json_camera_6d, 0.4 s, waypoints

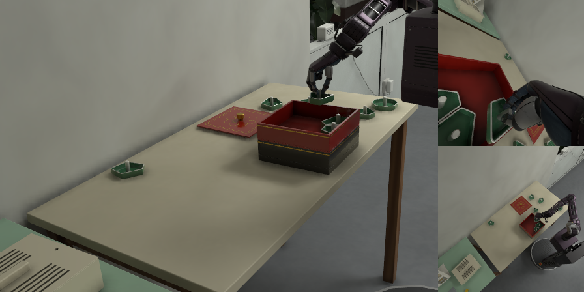R 303 -167 1579, 2 92 40, -100 1 3, 6, tips 13 30 104, 20 47 105, 5 48 105, -8 35 51, -18 34 46. Base. Camera 673, -8 -91 -40
{"arm": {"position": [0.303, -0.167, 1.579], "rotation": [-0.018, 0.398, -0.917, -1.000, 0.013, 0.025], "gripper": 0.006, "thumb": [0.013, 0.030, 0.104], "index": [0.020, 0.047, 0.105], "middle": [0.005, 0.048, 0.105], "ring": [-0.008, 0.035, 0.051], "little": [-0.018, 0.034, 0.046]}, "base": [0.000, 0.000, 0.000]}

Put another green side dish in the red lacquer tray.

{"arm": {"position": [0.303, -0.167, 1.577], "rotation": [-0.018, 0.400, -0.916, -1.000, 0.013, 0.025], "gripper": 0.000, "thumb": [0.014, 0.036, 0.103], "index": [0.020, 0.044, 0.104], "middle": [0.005, 0.046, 0.104], "ring": [-0.008, 0.035, 0.051], "little": [-0.018, 0.034, 0.046]}, "base": [0.002, -0.009, 0.000]}
